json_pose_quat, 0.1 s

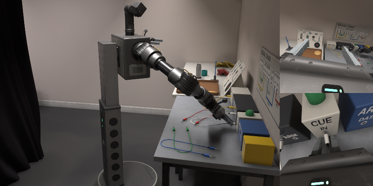R 522 -543 872, 64 -42 -65, -55 -84 0, 28. L 421 354 1272, 81 -59 -7, -59 -81 -7, 110. Base. Camera -487 -1811 1551, 30 91 -30, 95 -32 -2
{"right": {"position": [0.522, -0.543, 0.872], "rotation": [0.121, 0.870, -0.258, 0.403], "gripper": 0.028}, "left": {"position": [0.421, 0.354, 1.272], "rotation": [0.188, 0.688, -0.249, 0.655], "gripper": 0.110}, "base": [0.000, 0.000, 0.000]}

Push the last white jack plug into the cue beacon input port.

{"right": {"position": [0.522, -0.542, 0.872], "gripper": 0.000}}
